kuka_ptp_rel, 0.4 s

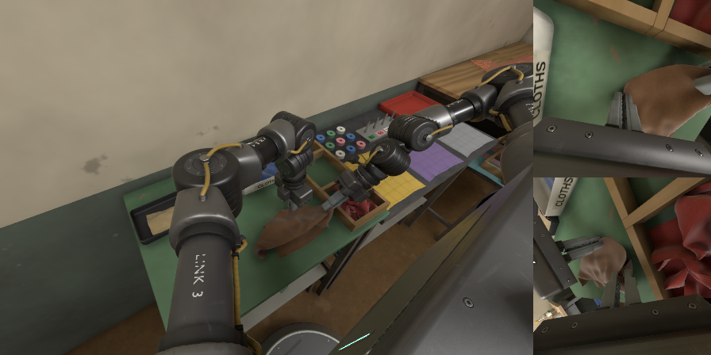R joints 91 69 -121 139 -30 -17 -17, 363 -236 52, 22 55 -80, -26 -76 -60, 9. L joints 80 -22 -94 61 -79 -5 -98, 444 -172 14, -3 -12 -99, -100 0 3, 3. Torso joints 753. Base. Camera 161 175 615, 52 -43 -74, -60 -80 5

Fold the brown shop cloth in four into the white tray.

R: PTP_REL {A1 0.01, A2 -0.02, A3 0.00, A4 0.05, A5 -0.01, A6 -0.06, A7 0.04}
R: GRIP(5.3)
L: PTP_REL {A1 -0.09, A2 0.13, A3 0.14, A4 0.74, A5 -0.15, A6 -0.29, A7 0.57}
L: GRIP(2.4)
